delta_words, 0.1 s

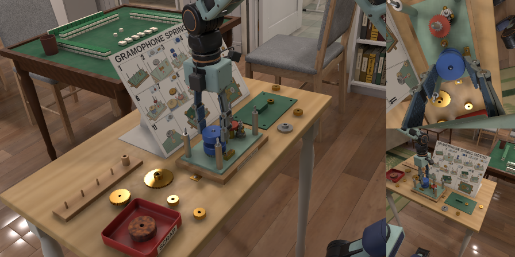R 0 515 817, 1 100 1, 79 0 -62, 57. Camera 611, -5 53 85, 100 10 0

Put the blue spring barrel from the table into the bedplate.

R down 4 tipaway 0 close 7
